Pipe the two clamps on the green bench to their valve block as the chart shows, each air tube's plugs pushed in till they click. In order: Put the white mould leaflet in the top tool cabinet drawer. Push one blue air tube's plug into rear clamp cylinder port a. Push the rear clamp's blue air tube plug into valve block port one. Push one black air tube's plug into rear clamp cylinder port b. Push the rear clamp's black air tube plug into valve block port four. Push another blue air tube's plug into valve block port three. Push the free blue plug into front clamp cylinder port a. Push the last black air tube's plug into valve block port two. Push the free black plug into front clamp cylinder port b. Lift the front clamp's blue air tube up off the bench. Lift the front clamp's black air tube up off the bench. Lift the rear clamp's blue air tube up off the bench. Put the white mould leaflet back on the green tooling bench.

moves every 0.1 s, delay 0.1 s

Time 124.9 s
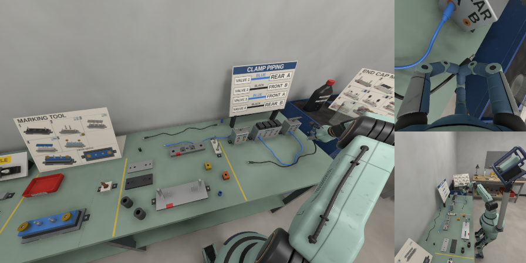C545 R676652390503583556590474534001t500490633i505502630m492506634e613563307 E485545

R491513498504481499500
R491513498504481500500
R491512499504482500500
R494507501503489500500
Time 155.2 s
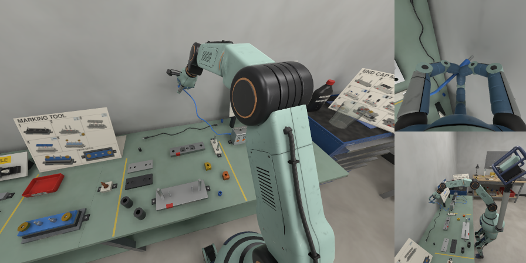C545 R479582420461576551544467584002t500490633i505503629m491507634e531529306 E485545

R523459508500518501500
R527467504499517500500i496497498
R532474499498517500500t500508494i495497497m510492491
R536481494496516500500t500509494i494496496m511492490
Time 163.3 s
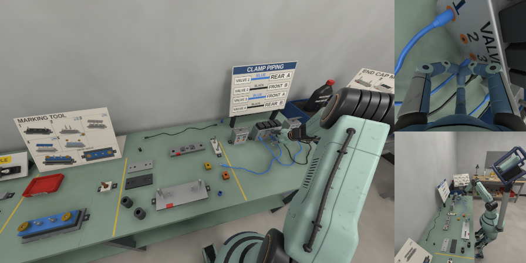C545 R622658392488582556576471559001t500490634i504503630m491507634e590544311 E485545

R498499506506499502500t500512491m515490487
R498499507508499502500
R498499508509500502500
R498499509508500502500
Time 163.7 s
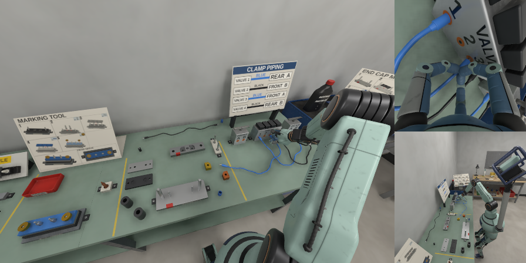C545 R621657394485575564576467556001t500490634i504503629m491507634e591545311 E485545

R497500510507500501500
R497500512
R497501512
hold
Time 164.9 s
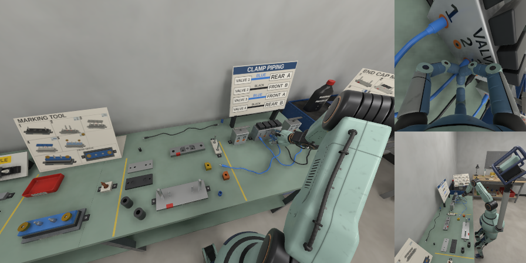C545 R621657394484571569577465554001t500491634i504503630m491507635e593545311 E485545

Rt500510492i493495495m513491489
hold
Rt500505495i498498498m508494492
R501500499t500497498i506503501m499499496
Rt500492499i511506503m494502498
Rt500491500i511506503m493502499
Rt500493500m492503500
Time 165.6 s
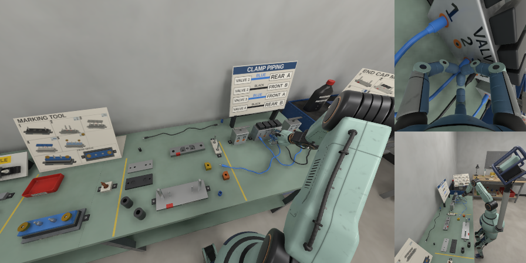C545 R621657394484571569577465554010t500486633i510506631m490507632e593545311 E485545

Rt500497500m492502501
Rt500500499m493502501
hold
Rm495502502
Rm495502502
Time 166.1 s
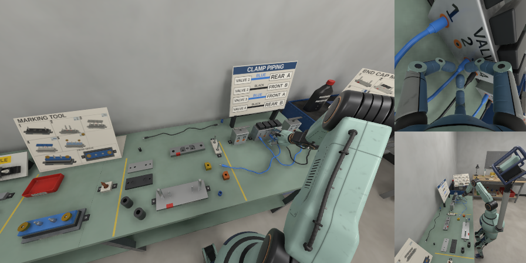C545 R621657394484571569577465554020t500482632i515509633m484509632e593545311 E485545

hold
hold
R502497494t500497500i504502500m493503502
R503493488t500495500i506503500m491504502
R503483481499499500500i504502500m491504502
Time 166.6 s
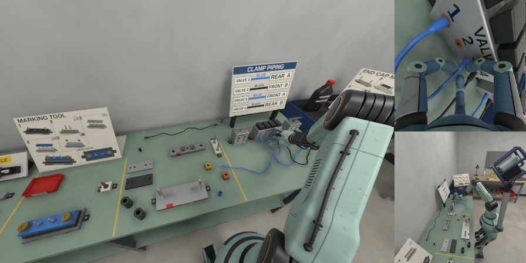C545 R621656392484571569577465554026t500479632i518510633m480510633e593544309 E485545

R501475476498498499500i503502500m493504501
R491475477496494498500m500501500
R480480480493490498500t500498500m503500499
R471486484491487497500m504499499
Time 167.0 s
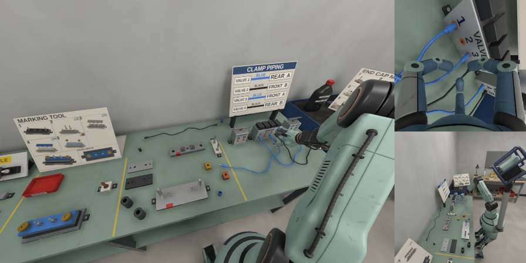C545 R618646382481575563571466562034t500477632i521512633m476513633e588534302 E485545

R466490485490485496500i501500500
R462492485491483496500
R460494484493483497500
R458496483494482497500
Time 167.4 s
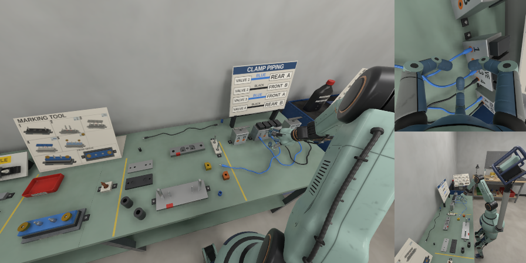C545 R602642375472583549553471580034t500475632i521512633m478513633e580527299 E485545

R458497482495482498500
R457499481496481498500
R456500481497480498500
R456501481498480499500
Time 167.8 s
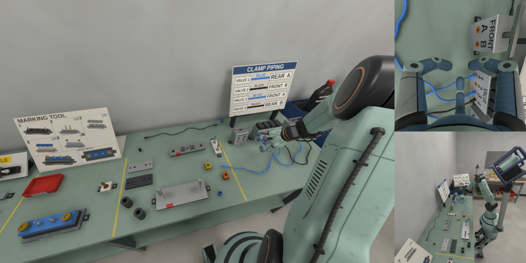C545 R583642366464586535527474593034t500475632i522512633m478513633e572523297 E485545

R458503482498481500500
R461505483498481501500
R463507484499481501500
R465510485500481502500
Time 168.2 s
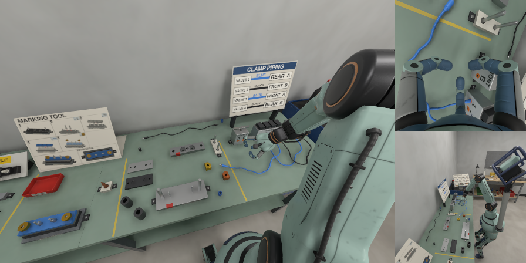C545 R568643359457587524504475597034t500475632i522512633m478513633e568522296 E485545

R467512485500481503500
R471513486500481503500
R473514487501481503500
R473515487501481503500
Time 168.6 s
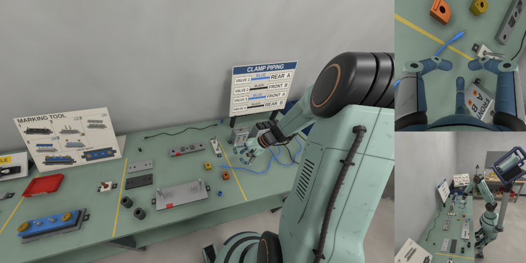C545 R552649352448585509474474593034t500475632i522512633m478513633e564524301 E485545

R475514489500483503500
R483510493500489502500
R493505498
hold
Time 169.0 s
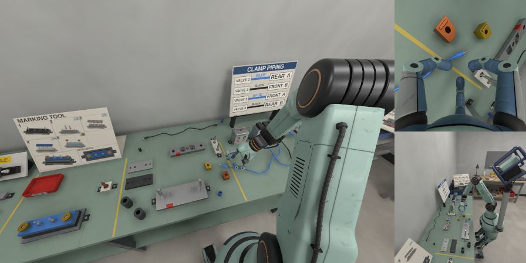C545 R545653348445583501460472587034t500475632i522512633m478513633e563527305 E485545

hold
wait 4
R501500500
hold
hold
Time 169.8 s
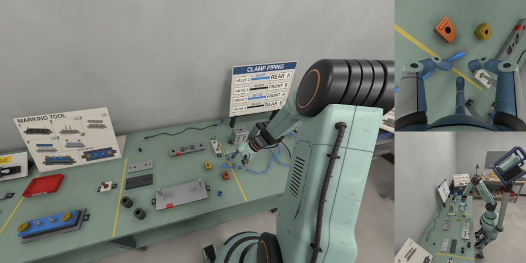C545 R545653348444583501460472587034t500475632i522512633m478513633e563527305 E485545

hold
R494509498t500501500i498499499m502499499
R488517497500501501500t500503498i495497497m505497497
R487520497t500501500i498499499m501499499
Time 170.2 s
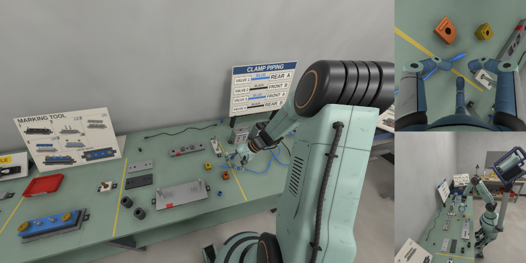C545 R543657348444583501461472588031t500476632i520511632m480512632e563529307 E485545

R489518497500501500500t500503499i495498498m505497498
R494515497t500499501i500500501m500500501
R497513498t500503499i496498499m504498499
R500509500t500500501i500500501m500500501
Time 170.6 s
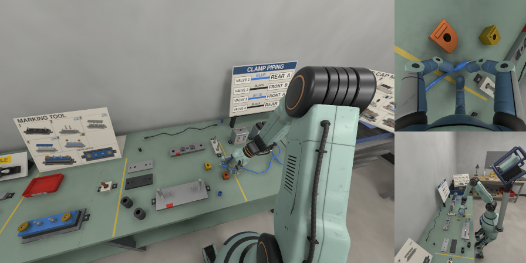C545 R539664347444583501461472588026t500478632i517510631m483510631e562533312 E485545

R500505501t500504499i495497498m504497498
Rt500500501i500500501m500500501
R500502500t500501502i502501502m499501502
Ri503502502
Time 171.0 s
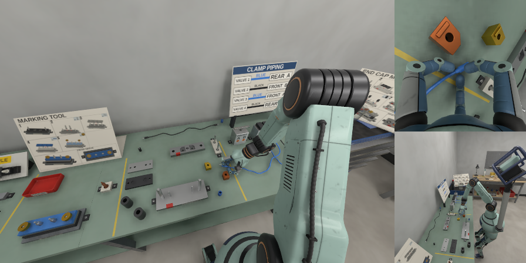C545 R540665347444583501461473588021t500480631i515509631m484509631e562533313 E485545

hold
Rt500505500i496498500m504497500
Rt500506500m504497500
Rm504497500
Rt500504500i496497500m504497500
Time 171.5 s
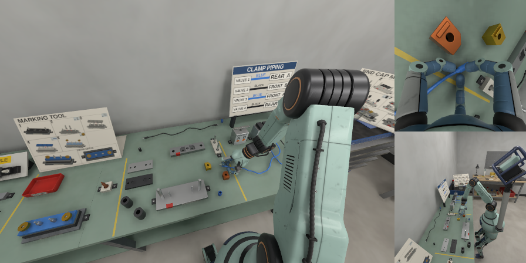C545 R540665347444583501461473588018t500484632i515509633m485508633e562533313 E485545

Rt500504500i496497500m505498500
Rt500504500i496498500m505498500
Rt500499500i499500500m501500500
Rt500503498i495497497m506497496
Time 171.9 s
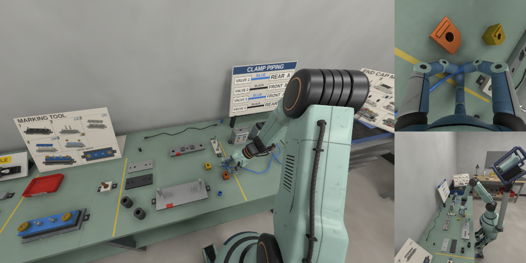C545 R540665347444583502461472588010t500488633i512507633m489506634e562533313 E485545

Rt500504497i494496496
hold
Rm506496496
Ri495498498m507496495
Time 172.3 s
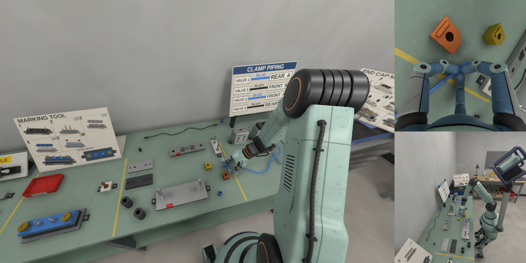C545 R540665347444583502461472588008t500488633i510505631m489507633e562533313 E485545

Rt500505497i495498498m507495495
R500495500i495498498m508495494
R500489500
R500482500t500506496i496498498m508495494
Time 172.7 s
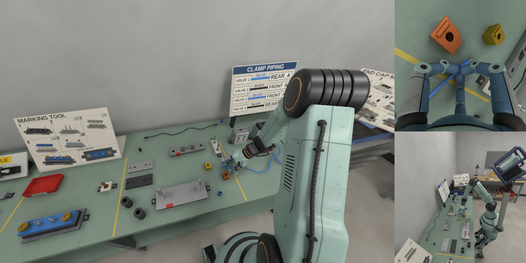C545 R540664347444583502461472588004t500489632i507504629m491506633e562533312 E485545

R500478500i497498499
R500485500m508494494
hold
hold
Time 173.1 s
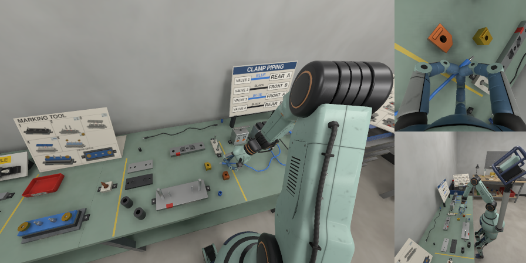C545 R540657347444583502461472588002t500489632i505503629m491507633e561528307 E485545

hold
hold
R506495501500508501500
R513490501500516501500
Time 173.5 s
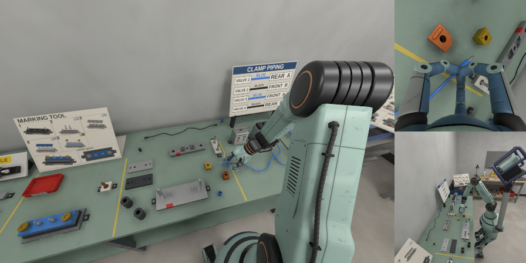C545 R540657347444583502462472588002t500489633i505503629m491506633e562528306 E485545

R517488501501520500500
R516489501501520500500
R515491503500519501500
R515492504500519501500
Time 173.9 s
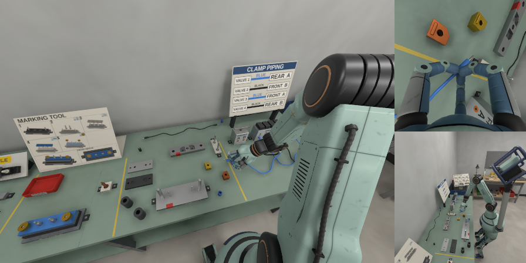C545 R547652348446582519490471595002t500489633i505503629m491506633e563523299 E485545

R515495505501519501500
R515497506501519501500
R515500508501519500500
R514501510501520500500
